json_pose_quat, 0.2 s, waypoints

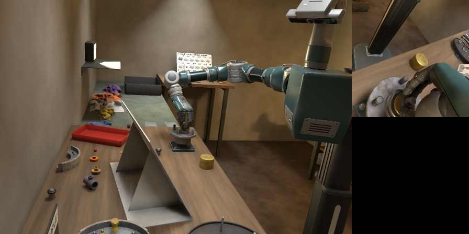R 497 -277 116, 0 1 -100, -74 67 1, 19, tips 15 30 124, 23 64 125, 6 64 125, -10 41 64, -21 39 58. Base. Camera 342 1030 555, 14 -95 -29, -98 -17 8
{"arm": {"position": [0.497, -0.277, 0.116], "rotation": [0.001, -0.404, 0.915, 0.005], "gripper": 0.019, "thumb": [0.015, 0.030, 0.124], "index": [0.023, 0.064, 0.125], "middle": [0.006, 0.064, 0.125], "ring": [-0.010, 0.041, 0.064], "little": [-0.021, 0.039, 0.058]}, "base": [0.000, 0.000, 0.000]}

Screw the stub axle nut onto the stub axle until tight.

{"arm": {"position": [0.497, -0.277, 0.117], "rotation": [-0.001, -0.400, 0.917, 0.003], "gripper": 0.001, "thumb": [0.019, 0.061, 0.111], "index": [0.021, 0.049, 0.119], "middle": [0.005, 0.050, 0.118], "ring": [-0.010, 0.041, 0.061], "little": [-0.020, 0.039, 0.056]}}
